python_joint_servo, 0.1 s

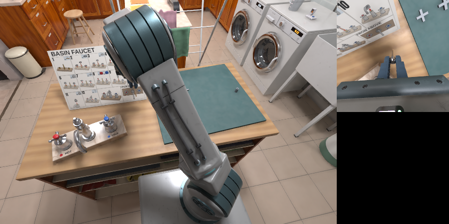R joints -41 32 -28 94 17 58 28, 557 195 163, 1 0 -100, -34 -94 -1, 12. Torso joints 539. Base. Camera -4 136 681, 58 -11 -80, -19 -98 0
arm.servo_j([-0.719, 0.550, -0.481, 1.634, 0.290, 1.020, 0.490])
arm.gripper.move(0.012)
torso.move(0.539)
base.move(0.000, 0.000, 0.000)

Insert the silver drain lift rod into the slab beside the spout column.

arm.servo_j([-0.825, 0.569, -0.492, 1.601, 0.300, 1.039, 0.554])
arm.gripper.move(0.000)
torso.move(0.538)
